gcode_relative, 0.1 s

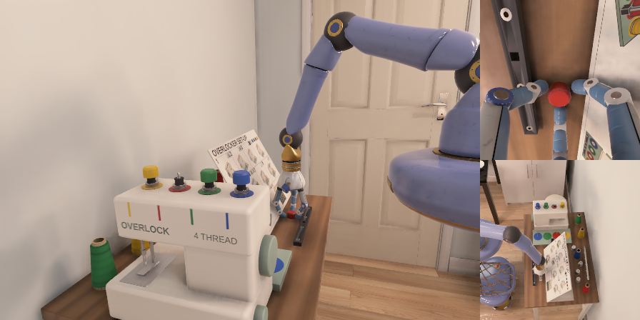R 484 -170 15, 0 0 -100, 87 -50 0, 37, tips 0 -26 147, 23 13 147, -23 14 147. Base. Camera 325 742 414, 33 -91 -23, -94 -33 -4

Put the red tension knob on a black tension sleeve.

G91 G1 X0.0 Y0.0 Z0.0 A0.0 B0.0 C0.0 S25.9
